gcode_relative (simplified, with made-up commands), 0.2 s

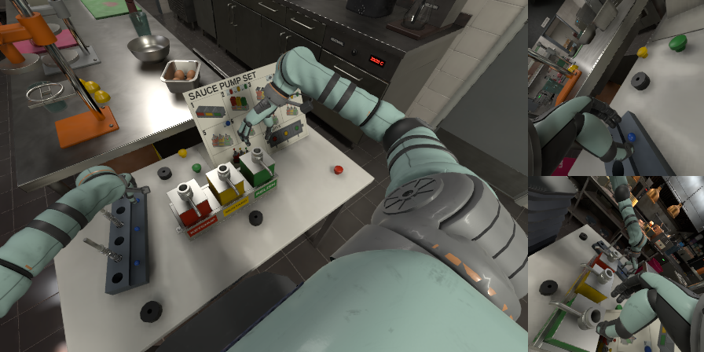R 440 -300 236, 0 0 -100, 26 97 0, 44, tips 12 11 105, 18 67 106, 3 67 106. L 601 63 67, 1 8 -100, -98 22 1, 37, tips 13 -15 104, 18 -64 105, 3 -64 105. Base. Head -36 51. Camera 77 -47 656, 47 -37 -80, -59 -81 3

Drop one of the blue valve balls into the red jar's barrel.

T1 G91 G1 X-0.2 Y0.4 Z0.2 A0.0 B0.0 C0.0 S44.2
T2 G91 G1 X0.4 Y0.0 Z-3.0 A0.0 B0.0 C0.0 S36.6
